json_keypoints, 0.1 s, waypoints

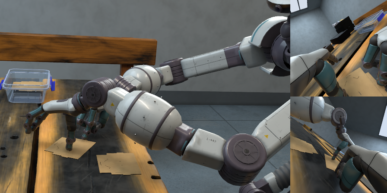R 878 4 795, 42 39 -82, 60 56 58, 0, tips 29 54 100, 26 59 153, 9 55 93. L 992 68 817, 23 -13 -97, -84 48 -26, 119, tips 22 9 152, 30 -130 154, 6 -130 154. Camera 1005 1366 1373, -22 -93 -30, -97 21 8
{"right": {"points": [827.7, -42.8, 893.2, 872.5, -1.2, 789.5, 884.5, 9.9, 801.0], "thumb": [29.5, 53.5, 100.1], "index": [26.0, 58.8, 153.2], "middle": [8.8, 54.5, 92.6]}, "left": {"points": [964.7, 83.2, 933.0, 933.7, 101.1, 799.1, 1049.9, 34.5, 835.2], "thumb": [22.3, 9.2, 152.1], "index": [29.9, -129.6, 153.6], "middle": [5.8, -130.1, 154.5]}}

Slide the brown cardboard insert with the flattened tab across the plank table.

{"right": {"points": [827.6, -45.1, 906.6, 872.2, -3.5, 802.8, 884.1, 7.6, 814.3], "thumb": [30.1, 54.4, 99.8], "index": [26.0, 59.7, 153.2], "middle": [8.8, 54.5, 92.5]}, "left": {"points": [964.6, 84.8, 926.8, 936.1, 100.5, 792.6, 1050.1, 36.0, 830.2], "thumb": [22.8, 7.5, 152.8], "index": [29.9, -129.5, 153.6], "middle": [5.8, -130.0, 154.5]}}
